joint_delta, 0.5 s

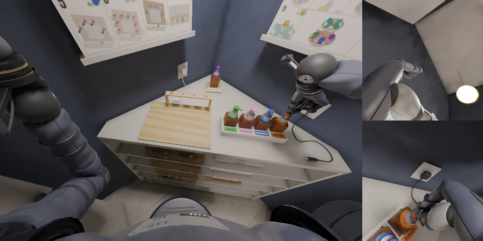R joints 129 74 -128 116 -114 103 -63, 446 -461 1033, 1 0 -100, 15 -99 0, 0, tips 15 43 124, 23 49 125, 5 47 124, -10 40 60, -21 39 55. L joints 30 12 8 141 -29 1 111, 341 222 1435, 32 -63 70, 21 -68 -70, 96, tips 15 12 123, 21 -106 124, 4 -106 125, -13 -107 122, -28 -104 102. Torso joints 689. Camera 123 0 1394, 62 -3 -78, -4 -100 0

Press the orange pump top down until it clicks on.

R478501488493489478506500t501515494i498493497m500495498r500501497l500502497 T499
